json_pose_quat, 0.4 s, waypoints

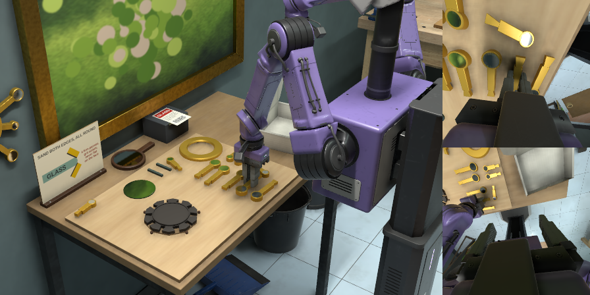R 351 -80 333, 0 0 -100, 0 -100 0, 94. L 358 117 33, 0 0 -100, -100 -3 0, 15. Base. Camera -486 1319 1035, 53 -67 -52, -78 -62 -1
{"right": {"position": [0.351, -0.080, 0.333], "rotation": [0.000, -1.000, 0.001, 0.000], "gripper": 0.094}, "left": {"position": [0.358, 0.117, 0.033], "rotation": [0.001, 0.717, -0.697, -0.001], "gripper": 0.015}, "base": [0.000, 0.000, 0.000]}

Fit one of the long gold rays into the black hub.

{"right": {"position": [0.350, -0.080, 0.333]}, "left": {"position": [0.367, 0.148, 0.068], "rotation": [0.000, 0.707, -0.707, 0.000], "gripper": 0.000}}
